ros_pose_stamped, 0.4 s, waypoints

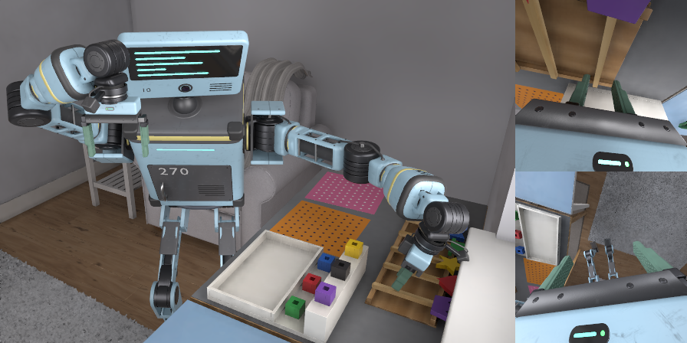R 476 -107 373, 0 0 -100, 0 -100 0, 110. L 556 556 74, -18 -29 -94, 86 -51 -1, 40. Base. Camera 1439 190 774, -91 2 -42, 1 100 1
right_pose: {position: {x: 0.4762, y: -0.1074, z: 0.3726}, orientation: {x: 1.000, y: 0.000, z: 0.000, w: 0.001}}
right_gripper: {position: 0.1100}
left_pose: {position: {x: 0.5559, y: 0.5556, z: 0.0739}, orientation: {x: 0.854, y: 0.490, z: -0.152, w: 0.082}}
left_gripper: {position: 0.0401}
base: {forward: 0.0000, left: 0.0000, turn_left: 0.000}

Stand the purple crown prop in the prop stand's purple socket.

right_pose: {position: {x: 0.4762, y: -0.1074, z: 0.3725}, orientation: {x: 1.000, y: 0.000, z: 0.000, w: 0.001}}
left_pose: {position: {x: 0.5534, y: 0.5629, z: 0.0263}, orientation: {x: 0.852, y: 0.494, z: -0.151, w: 0.082}}
base: {forward: -0.0002, left: 0.0002, turn_left: 0.000}
